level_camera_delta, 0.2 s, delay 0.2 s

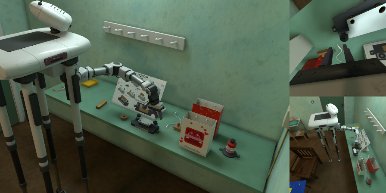R 140 967 1408, 29 96 0, -70 21 68, 33. Base. Camera 1834, 2 50 87, 100 -4 0

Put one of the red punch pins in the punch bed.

R523482496481451488500 B500500500
